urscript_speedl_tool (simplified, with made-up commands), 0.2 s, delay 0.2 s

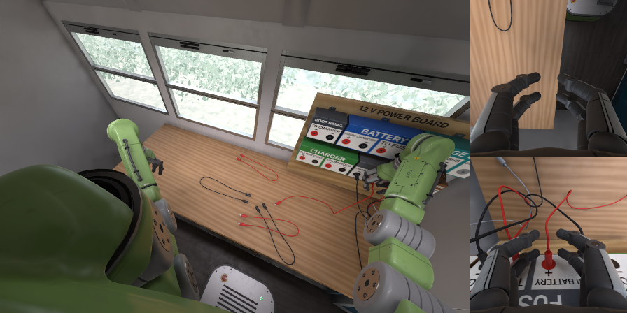R 587 607 344, 2 100 5, -92 0 40, 26, tips 18 -21 146, 18 20 147, -18 23 146, -18 -24 146. L -364 600 400, 0 100 0, -38 0 -92, 26, tips 18 21 147, 18 -21 147, -18 -21 147, -18 21 147. Base. Camera 823, 0 76 64, 100 0 0

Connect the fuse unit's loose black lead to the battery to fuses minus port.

right: speedl(in_tool([0.022, -0.001, -0.035, 0.00, 0.00, 0.00]), a=5)
right: rq_move(202)
right: set_thumb([0.000, 0.000, 0.000])
right: set_index([0.000, 0.000, 0.000])
right: set_middle([0.000, 0.000, 0.000])
right: set_ring([0.000, 0.000, 0.000])
left: speedl(in_tool([0.000, 0.000, 0.000, 0.00, 0.00, 0.00]), a=5)
left: rq_move(203)
left: set_thumb([0.000, 0.000, 0.000])
left: set_index([0.000, 0.000, 0.000])
left: set_middle([0.000, 0.000, 0.000])
left: set_ring([0.000, 0.000, 0.000])
set_base([-0.002, 0.000, 0.00])
